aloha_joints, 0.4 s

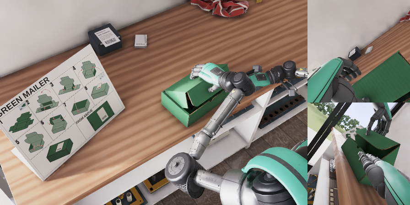R joints 36 57 -56 89 -41 38 87, 483 -156 860, 22 48 -85, 31 79 52, 28, tips 55 104 75, 27 143 97, 4 151 104, -18 146 97, -39 123 85. L joints 51 20 -61 111 -1 -93 65, 527 10 1012, 36 4 -93, -93 -9 -36, 55, tips 14 -11 124, 21 -81 125, 4 -82 125, -13 -81 122, -27 -83 109. Torso joints 305. Base. Camera -79 602 1924, 53 -32 -78, -53 -85 -1
[0.898, 0.353, -1.056, 1.939, -0.024, -1.618, 1.135, 0.58, 0.014, -0.011, 0.124, 0.021, -0.081, 0.125, 0.004, -0.082, 0.125, -0.013, -0.081, 0.122, -0.027, -0.083, 0.109, 0.621, 1.002, -0.976, 1.553, -0.708, 0.662, 1.515, 0.30, 0.055, 0.104, 0.075, 0.027, 0.143, 0.097, 0.004, 0.151, 0.104, -0.018, 0.146, 0.097, -0.039, 0.123, 0.085, 0.305, 0.000, 0.000, 0.000]

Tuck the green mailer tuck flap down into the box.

[0.894, 0.343, -1.066, 1.856, -0.025, -1.549, 1.147, 0.46, 0.015, -0.020, 0.124, 0.021, -0.078, 0.125, 0.004, -0.080, 0.125, -0.013, -0.076, 0.122, -0.027, -0.079, 0.109, 0.641, 0.996, -1.005, 1.538, -0.738, 0.661, 1.549, 0.29, 0.055, 0.104, 0.075, 0.025, 0.144, 0.097, 0.005, 0.150, 0.104, -0.017, 0.136, 0.107, -0.039, 0.123, 0.085, 0.305, 0.000, 0.000, 0.000]
